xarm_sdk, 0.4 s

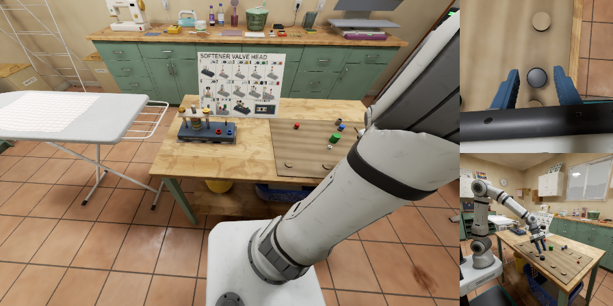R 318 -392 78, 2 -50 -87, -100 -4 1, 44. Base. Camera 0 146 527, 63 -3 -77, -5 -100 0
arm.set_servo_cartesian([318.2, -391.7, 77.8, 179.5, -29.8, -87.2])
arm.set_gripper_position(337)
base.move(0.0, 0.0, 0.0)

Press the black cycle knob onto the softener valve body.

arm.set_servo_cartesian([319.0, -392.8, 61.4, 179.5, -30.0, -87.3])
